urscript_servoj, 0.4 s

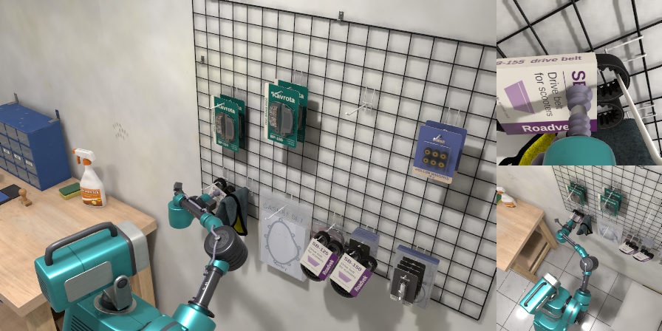R joints 137 -5 -99 73 -150 74 14, 592 124 1195, 100 1 -5, 6 -20 98, 40. Torso joints 434. Camera -406 -743 2042, 70 52 -49, 60 -80 0
servoj([2.3851, -0.0829, -1.7359, 1.2778, -2.6129, 1.2966, 0.2358])
rq_move(0)
set_torso([0.434])

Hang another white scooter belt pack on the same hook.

servoj([2.4383, -0.0579, -1.7186, 1.4749, -2.5809, 1.4488, 0.3025])
